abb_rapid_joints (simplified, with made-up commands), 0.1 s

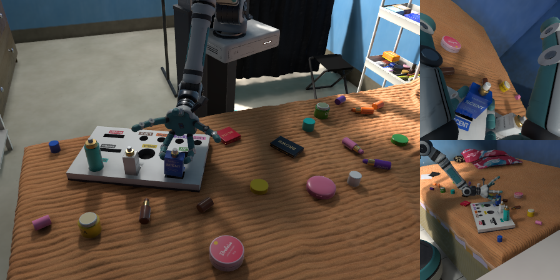R joints 53 48 99 -11 -49 110, 559 -612 784, 70 -70 -15, -72 -66 -23, 158, tips 0 -119 127, 110 -36 130, 69 95 129, -28 42 147, -50 -17 147. Torso joints 464. Base. Camera 1252 -1028 1398, -64 49 -59, 61 79 1
MoveAbsJ [53.4,47.7,99.0,-10.7,-48.6,109.5], v10, fine, tool0;
g_MoveTo 158.1;
Set_thumb [0.0,-118.9,126.9];
Set_index [110.4,-35.5,130.2];
Set_middle [69.1,95.2,129.1];
Set_ring [-27.8,41.7,146.6];
Set_little [-50.1,-17.2,146.6];
Set_torso [463.6];
Set_base [0.0,0.0,0.0];

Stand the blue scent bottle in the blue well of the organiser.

MoveAbsJ [53.3,48.2,98.7,-10.5,-48.7,109.3], v40, fine, tool0;
Set_thumb [0.0,-118.8,126.9];
Set_index [111.9,-35.8,129.2];
Set_middle [68.7,94.3,129.7];
Set_ring [-29.9,26.6,144.4];
Set_little [-42.8,-3.6,144.5];
Set_base [0.0,-0.2,0.0];
